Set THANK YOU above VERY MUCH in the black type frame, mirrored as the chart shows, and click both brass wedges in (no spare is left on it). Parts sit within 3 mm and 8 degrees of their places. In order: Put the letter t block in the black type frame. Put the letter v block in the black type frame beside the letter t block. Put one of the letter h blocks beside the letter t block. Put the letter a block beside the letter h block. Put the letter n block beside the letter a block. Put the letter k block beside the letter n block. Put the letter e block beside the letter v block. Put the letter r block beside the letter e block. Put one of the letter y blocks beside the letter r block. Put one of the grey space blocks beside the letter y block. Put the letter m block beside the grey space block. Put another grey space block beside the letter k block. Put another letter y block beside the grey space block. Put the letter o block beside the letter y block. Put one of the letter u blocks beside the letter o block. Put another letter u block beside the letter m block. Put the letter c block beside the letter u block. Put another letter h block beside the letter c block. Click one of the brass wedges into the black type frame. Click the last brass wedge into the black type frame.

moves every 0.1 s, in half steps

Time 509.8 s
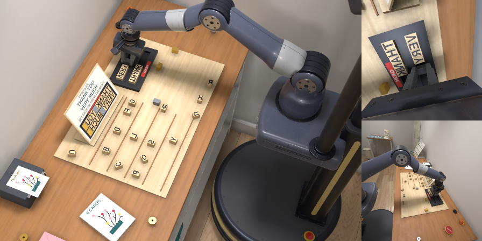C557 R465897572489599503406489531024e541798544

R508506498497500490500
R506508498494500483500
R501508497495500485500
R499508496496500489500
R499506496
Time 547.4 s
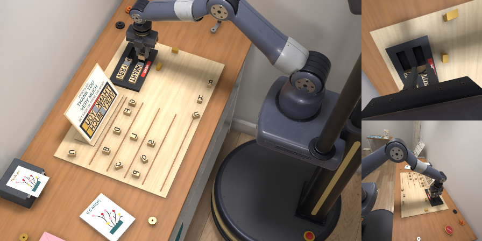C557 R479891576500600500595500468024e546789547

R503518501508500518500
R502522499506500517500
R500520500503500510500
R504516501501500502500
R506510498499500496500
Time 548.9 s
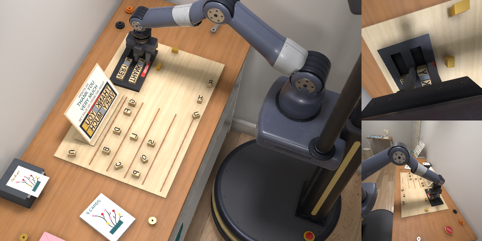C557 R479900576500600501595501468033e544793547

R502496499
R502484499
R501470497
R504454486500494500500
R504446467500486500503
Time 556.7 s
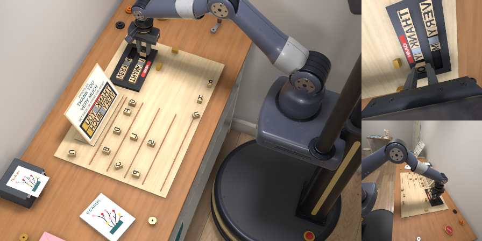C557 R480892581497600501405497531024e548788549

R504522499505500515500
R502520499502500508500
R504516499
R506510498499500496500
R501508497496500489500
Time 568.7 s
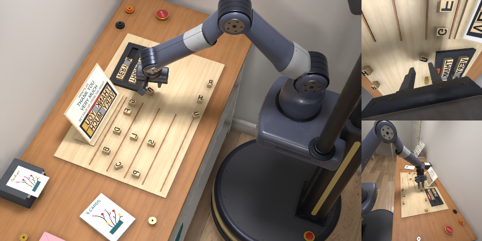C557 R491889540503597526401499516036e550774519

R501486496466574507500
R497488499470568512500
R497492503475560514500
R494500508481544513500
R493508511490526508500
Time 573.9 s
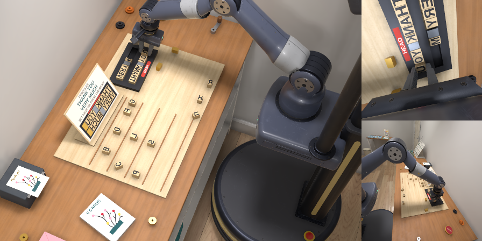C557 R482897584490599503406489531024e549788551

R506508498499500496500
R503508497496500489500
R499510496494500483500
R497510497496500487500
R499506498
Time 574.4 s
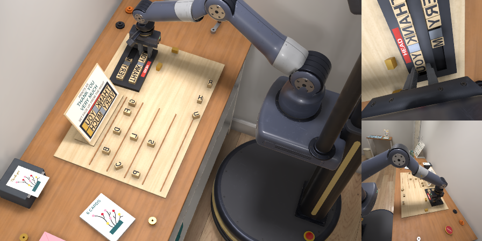C557 R482899584500600500405500531024e546794552

hold
hold
R500500500501500502510
R502500499501500502509
R502500499
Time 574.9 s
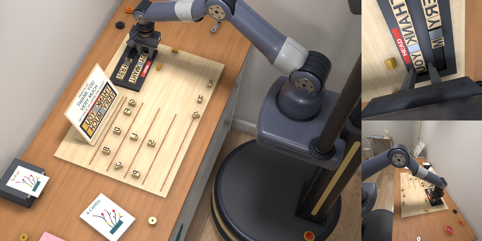C557 R482900584500600500405500531033e546794552

R502498499500500500500
R502492499
R502480499
R504464494
R512450486500498500500
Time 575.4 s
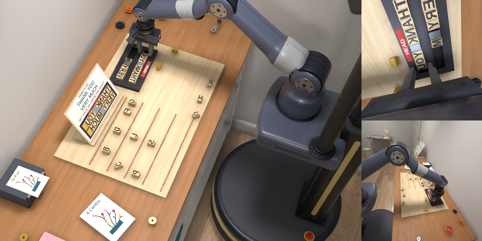C557 R482894583500600500405499531033e547792551

R527448466500490500503
R543458444500482500500
R558476420500476500500
R569490404500470500500
R576496397499466498500
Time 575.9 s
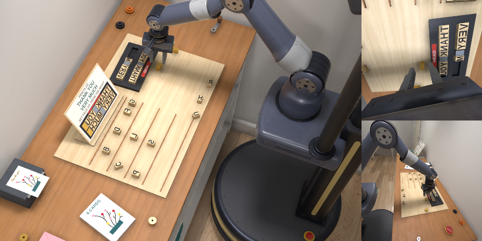C557 R496887563499600500401499510036e555774541

R577500395499464498500
R576500397500464500500
R579500394500464500500
R576500397499466498500
R574500398499466498500
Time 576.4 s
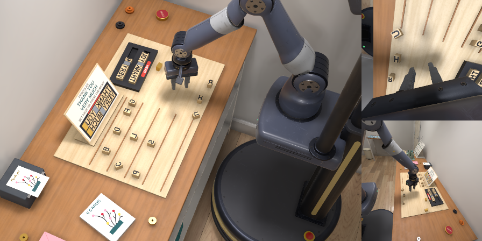C557 R517887534500600501403500476036e565760526

R568500406498470501500
R559500422498480501500
R545504439499488498500
R532508456
R519510475
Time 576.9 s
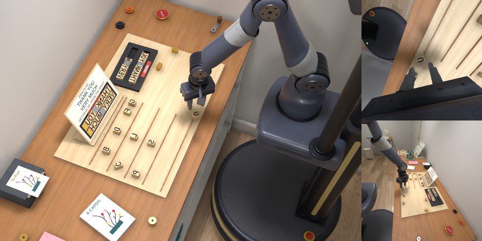C557 R530888516500600501407500463036e571756516

R509510489498500501500
R504508499
hold
hold
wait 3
R500512500
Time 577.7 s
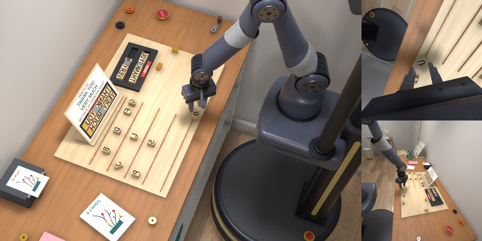C557 R530890515500600500407500463036e571756515

R498528501
R499540503
R501542502
R503532501
R502516499
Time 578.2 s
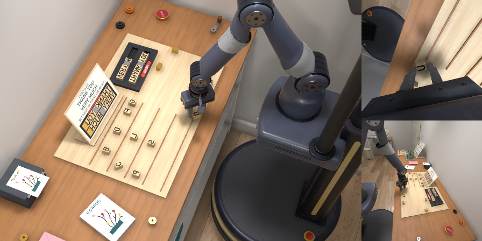C557 R530899516500600500407500463036e562762515

R501506502
hold
hold
R502498499500500500479
hold
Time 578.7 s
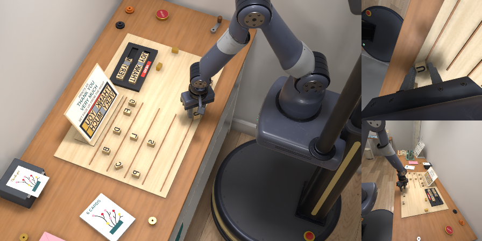C557 R530900516500600500407500463031e562762515

hold
hold
hold
hold
R503486501
R501470502
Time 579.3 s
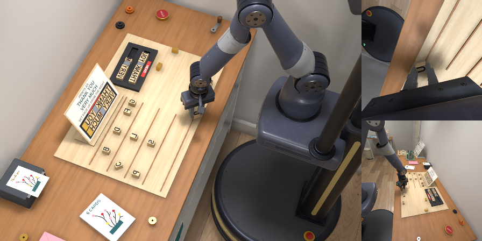C557 R530898516500600500407500463024e563762515

R496452508500502500500
R487444517500504500500
R462452540500510500500
R439468564500516500500
R422484584500526500500
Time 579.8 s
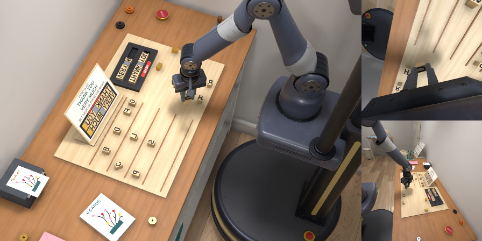C557 R519887526500600500404500472024e569757519

R410494597500532500500
R406498598500534500500
R405498601500536500500
R405498601503536501500
R405498601503534501500
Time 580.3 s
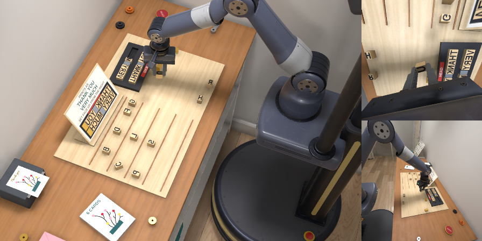C557 R496886551501600500400501502024e556770533

R403498601501534502500
R406500598501534502500
R415502589501528502500
R428504574501520502500
R448512553501512502500
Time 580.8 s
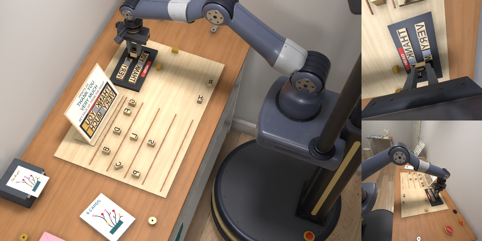C557 R470888577501600500405501530024e543794546

R468520531
R486518515
R497514505
R500506500
hold
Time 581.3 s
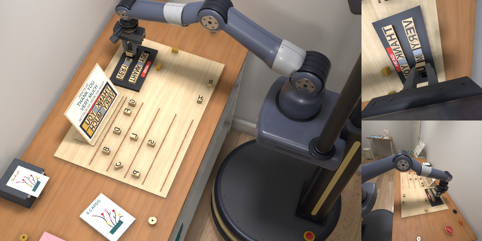C557 R467892580500600500405500531024e540803549

hold
hold
hold
R502508499503502510500
R502518499506502517500
R503522501505500515500
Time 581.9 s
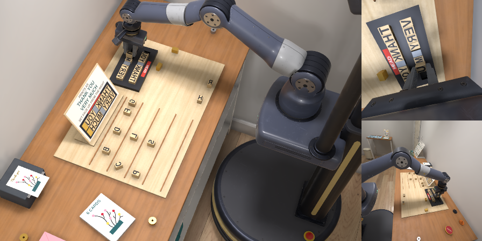C557 R467894580492600503405492532024e542799548

R503522501504500507500
R504522499
R504508499499500496500
R503506497494500487500
R499510496494500483500
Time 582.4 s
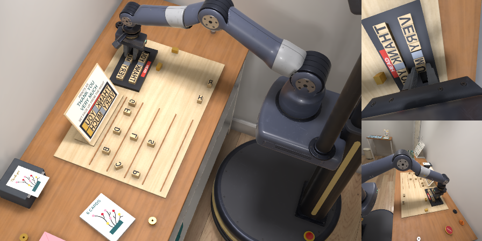C557 R468898580495600502405495532024e541802549

R496510495496500489500
R499506496499500496500
hold
hold
R500500500500500500510
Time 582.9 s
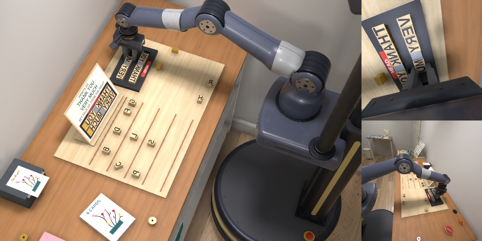C557 R467900579501600500405501532025e539807549

R500500500500500500509
hold
hold
R504492501
R504478501
R504462492
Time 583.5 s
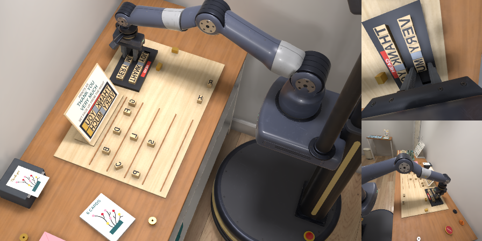C557 R467898579501600500405501532033e539806549

R504448480500498500500
R506446454500494500503
R512460420500488500500
R515478392500480500500
R516490377500474500500
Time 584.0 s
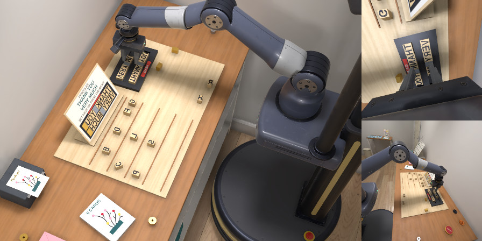C557 R469887563501600501403500523036e542792539

R518496368498472501500
R516498369498472501500
R514498369500470500500
R510500368500470500500
R505500368500470500500
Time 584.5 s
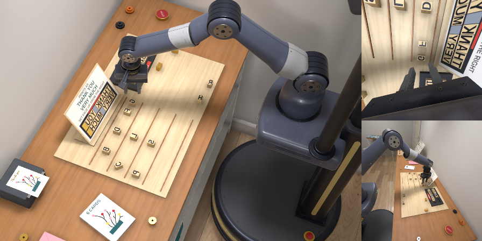C557 R472887526500600501400500495036e544782520

R497498370498472501500
R490498366498470501500
R484498368499470498500
R480498370500472500500
R477498373498472501500
